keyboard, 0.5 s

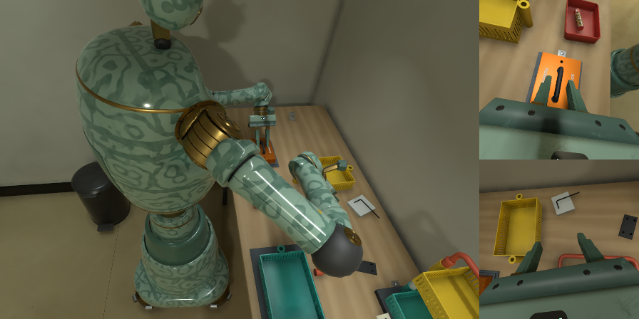R 342 719 553, 60 77 22, 36 -1 -93, 69. L 150 803 853, 9 75 -65, -99 0 -14, 30. Base. Camera 861, 5 73 68, 100 -7 0

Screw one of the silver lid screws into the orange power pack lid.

L> a14 r55 w54 i9 q6 j5
